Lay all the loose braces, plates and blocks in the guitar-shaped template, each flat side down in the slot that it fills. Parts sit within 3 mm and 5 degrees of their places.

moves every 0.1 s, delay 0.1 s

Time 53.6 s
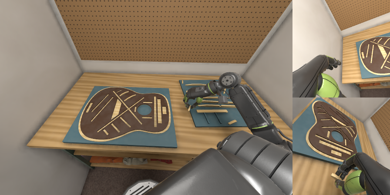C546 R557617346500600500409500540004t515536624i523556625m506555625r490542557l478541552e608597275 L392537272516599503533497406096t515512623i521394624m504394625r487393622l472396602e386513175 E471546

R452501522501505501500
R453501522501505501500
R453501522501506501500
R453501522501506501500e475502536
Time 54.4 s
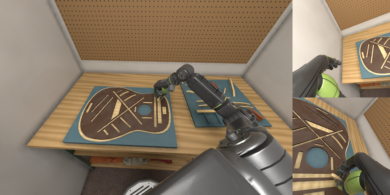C546 R513617366500600500416500554004t515536624i523556625m506555625r490542557l478541552e587597308 L392537272516599503533497406096t515512623i521394624m504394625r487393622l472396602e386513175 E471546

R452500522501505500500
R452501522501505500500
R451501522501506501500
R451501522501506501500
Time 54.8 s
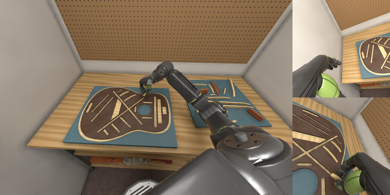C546 R494617375500600500420500560004t515536624i523556625m506555625r490542557l478541552e571599316 L392537272516599503533497406096t515512623i521394624m504394625r487393622l472396602e386513175 E471546

R452501522501505501500
R452501522501505501500
R452501522501505500500
R452502522501505500500
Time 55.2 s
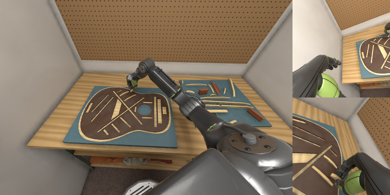C546 R474619389500600500426500567004t515536624i523556625m506555625r490542557l478541552e547596326 L394539276516599503532497405096t515512623i521394624m504394625r487393622l472396602e387514179 E471546

R452505522501505501500
R454509521501505501500
R462516517501504501500
R473521512501503500500
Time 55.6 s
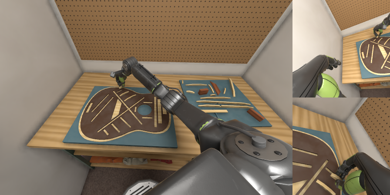C546 R455622397499600501430499572004t515536624i523556625m506555625r490542557l478541552e528590328 L392539276516599503533497405096t515512623i521394624m504394625r487393622l472396602e386515179 E471546

R486521506
R495517501
R500511499
R500505499
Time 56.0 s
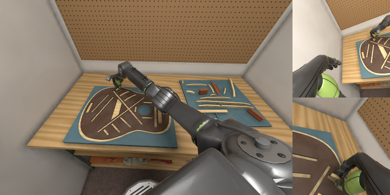C546 R449630399500600501432499573004t515536624i523556625m506555625r490542557l478541552e519587327 L393539276516599503533497405096t515512623i521394624m504394625r487393622l472396602e386515179 E471546

hold
hold
hold
hold
R502500499
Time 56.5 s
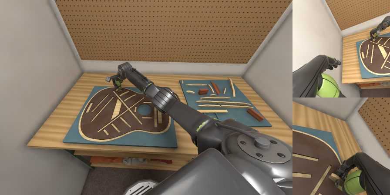C545 R448628400500600501431499572004t515536624i523556625m506555625r490542557l478541552e518585329 L393536276516599503534497406096t515512623i521394624m504394625r487393622l472396602e387512179 E471546

hold
R502500499
hold
hold
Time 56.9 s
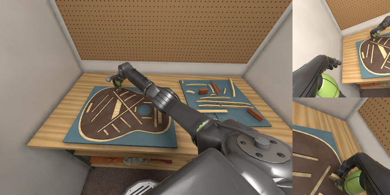C546 R449630399500600501431499573004t515536624i523556625m506555625r490542557l478541552e519588327 L392539276516599503533497405096t515512623i521394624m504394625r487393622l472396602e386515179 E471546

hold
R501502500500500501500
R501504500
R502505499
R501504498
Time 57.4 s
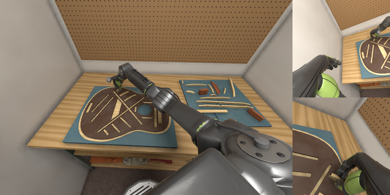C545 R448629401499600501431498572004t515536624i523556625m506555625r490542557l478541552e519585328 L393536276516599503534497406096t515512623i521394624m504394625r487393622l472396602e387512179 E471546

R501503499
R500503500
hold
R501501498
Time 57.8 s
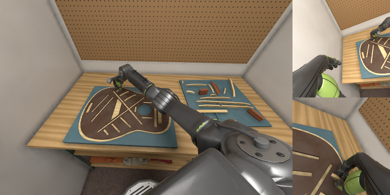C545 R448630400499600501431499572004t515536624i523556625m506555625r490542557l478541552e519586328 L393536276516599503534497406096t515512623i521394624m504394625r487393622l472396602e387512179 E471546

R501500498
R500501499
hold
R501500500
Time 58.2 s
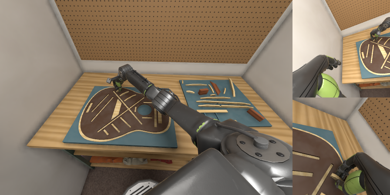C546 R449633399499600501432498573004t515536624i523556625m506555625r490542557l478541552e518588326 L392539276516599503533497405096t515512623i521394624m504394625r487393622l472396602e386515179 E471546

R502500500
hold
hold
hold
R501501498500502499500
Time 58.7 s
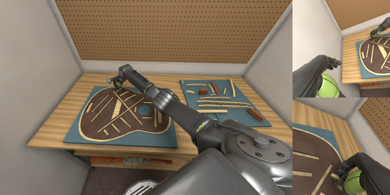C546 R449633399499600501431498573004t515536624i523556625m506555625r490542557l478541552e519588326 L392539276516599503533497405096t515512623i521394624m504394625r487393622l472396602e386515179 E471546

R502501498500504499500
R501501499
R501501500
hold
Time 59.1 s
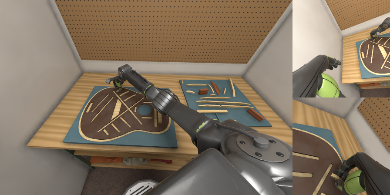C545 R448630400500600501433499575004t515536624i523556625m506555625r490542557l478541552e519586328 L393536276516599503534497406096t515512623i521394624m504394625r487393622l472396602e387512179 E471546

hold
R501501499
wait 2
Rt500503499i500499499m500499499
Rt500499500i500499500m500499500
Rt500498500i500502500m500502500
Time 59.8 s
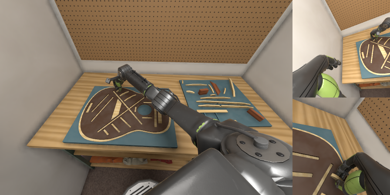C545 R448630400500600501433499574005t515536624i523556625m506555625r490542557l478541552e518586328 L393536276516599503534497406096t515512623i521394624m504394625r487393622l472396602e387512179 E471546

Rt500495500i500504500m500504500
Rt500493500i500507500m500509500r500500502l500500502
Rt500493500m500508500l500500503
Rt500493501m500504500r501497504l500500503
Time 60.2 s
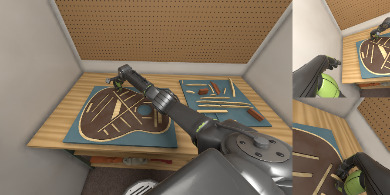C545 R448630400500600501433499575015t515531624i523562625m506562625r490542559l478541554e518586328 L393536276516599503534497406096t515512623i521394624m504394625r487393622l472396602e387512179 E471546

Rr501497504l500500503
hold
Rr500500502l500500502
R501499499r499501503l501498503
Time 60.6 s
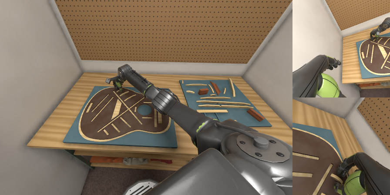C545 R448630400500600501433499575021t515528624i523563625m506564625r491539563l478541557e518586328 L393536276516599503534497406096t515512623i521394624m504394625r487393622l472396602e387512179 E471546

R501497499
R501493500t500501500l501499501
R501488500t500503500
R508480499500501500500
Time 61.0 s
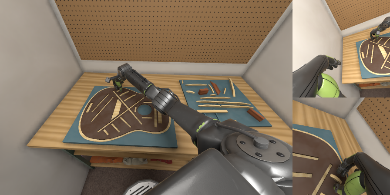C546 R449631399500600501434499575022t515527625i523563625m506564625r490540566l479539560e519588326 L392539276516599503533497405096t515512623i521394624m504394625r487393622l472396602e386515179 E471546

R521472497500502499500t500502500
R535472497500503500500
R545481496500505500500
R551490495500505500500
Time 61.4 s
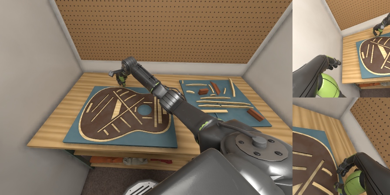C545 R459617400500600502436499577019t515529625i523564625m506564625r490540566l479539560e527587330 L393536276516599503534497406096t515512623i521394624m504394625r487393622l472396602e387512179 E471546

R553495495499505500500
R553498495499506500500
R552500495499506500500
R552501495499505499500
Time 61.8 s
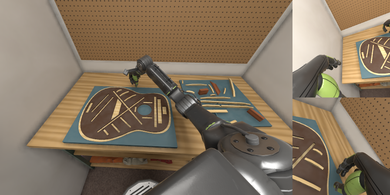C546 R482618396500600502444499583019t515529625i523564625m506564625r490540566l479539560e545596327 L392539276516599503533497405096t515512623i521394624m504394625r487393622l472396602e386515179 E471546

R552500495500505499500e543503491
R553500495500506500500
R552500496499506500500
R551500496499505500500
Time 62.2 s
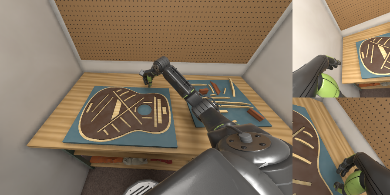C546 R507617395500600502452499588019t515529625i523564625m506564625r490540566l479539560e566598323 L394539276516599503532497405096t515512623i521394624m504394625r487393622l472396602e387514179 E471546

R552500495500505500500
R552500495500506500500
R551500496499506500500
R551500496499505500500
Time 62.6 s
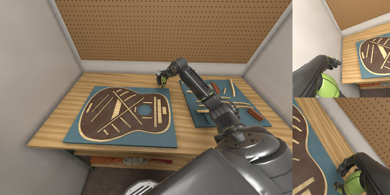C546 R526616390500600501459499591019t515529625i523564625m506564625r490540566l479539560e580596313 L392537272516599503533497406096t515512623i521394624m504394625r487393622l472396602e386513175 E471546

R551500496500505499500
R551500495500506499500
R550500495500506500500
R551500496500505500500
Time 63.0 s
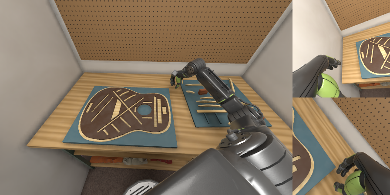C546 R551616388500600501468499595019t515529625i523564625m506564625r490540566l479539560e598590303 L392537272516599503533497406096t515512623i521394624m504394625r487393622l472396602e386513175 E471546

R551500496500505500500
R551500496499506500500
R551500496499506500500
R551500497500506499500
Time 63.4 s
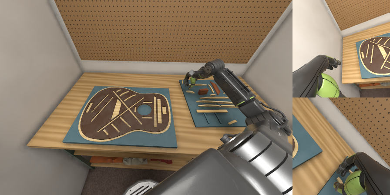C546 R574616387500600501476499597019t515529625i523564625m506564625r490540566l479539560e606586294 L392537272516599503533497406096t515512623i521394624m504394625r487393622l472396602e386513175 E471546

R551500496500506499500
R551500496500505500500
R551500497500505500500
R551500497500506499500
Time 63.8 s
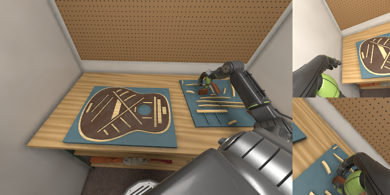C546 R594616386500600501483499598019t515529625i523564625m506564625r490540566l479539560e608587290 L392537272516599503533497406096t515512623i521394624m504394625r487393622l472396602e386513175 E471546

R551500496500506499500
R551501496500506499500
R551503497500506499500
R547506497500505499500
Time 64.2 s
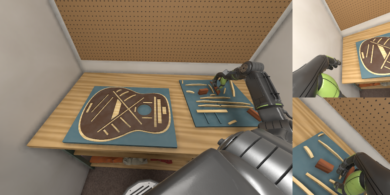C546 R616616384500600501491499600019t515529625i523564625m506564625r490540566l479539560e609586288 L392537272516599503533497406096t515512623i521394624m504394625r487393622l472396602e386513175 E471546

R539511497500504499500
R527514498500503500500
R514515499500502500500
R505512500500501499500
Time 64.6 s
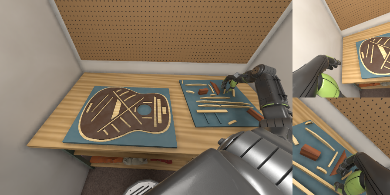C546 R631622383500600500497500600019t515529625i523564625m506564625r490540566l479539560e609585289 L392537272516599503533497406096t515512623i521394624m504394625r487393622l472396602e386513175 E471546

hold
hold
hold
hold
R499501499
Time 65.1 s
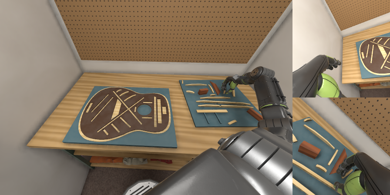C546 R632623383500600501497499600019t515529625i523564625m506564625r490540566l479539560e609585289 L392537272516599503533497406096t515512623i521394624m504394625r487393622l472396602e386513175 E471546

R498501499
hold
hold
hold
R496506498500501500500
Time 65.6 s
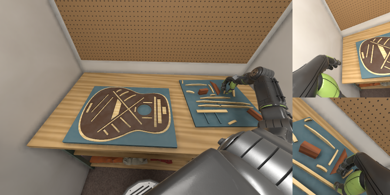C546 R631623383501600501497499600019t515529625i523564625m506564625r490540566l479539560e609586289 L392537272516599503533497406096t515512623i521394624m504394625r487393622l472396602e386513175 E471546

R492511496
R491516496500501501500
R493518497500501501500
R496519498
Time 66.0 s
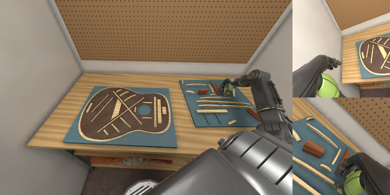C546 R629628382500600500499500600019t515529625i523564625m506564625r490540566l479539560e609589287 L392537272516599503533497406096t515512623i521394624m504394625r487393622l472396602e386513175 E471546

R499517499
R500514499
R500510500
R500505500
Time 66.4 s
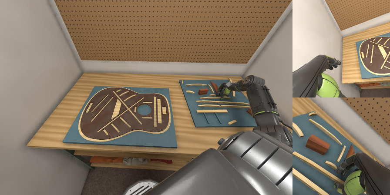C546 R628635381500600500499500600019t515529625i523564625m506564625r490540566l479539560e607592286 L392537272516599503533497406096t515512623i521394624m504394625r487393622l472396602e386513175 E471546

hold
hold
Rt500506500i500495500m500495500
hold
Rt500506500i500495500m500495500
